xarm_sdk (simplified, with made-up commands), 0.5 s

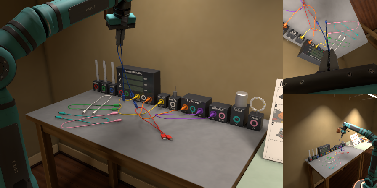R 550 209 392, 5 34 -94, -99 14 0, 3. Camera 23 -783 561, 50 80 -34, 84 -54 -3
arm.set_servo_cartesian([550.5, 209.2, 392.2, 180.0, 20.0, -98.3])
arm.set_gripper_position(22)

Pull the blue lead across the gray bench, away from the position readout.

arm.set_servo_cartesian([541.3, 199.8, 389.8, 179.7, 20.3, -67.6])
arm.set_gripper_position(3)
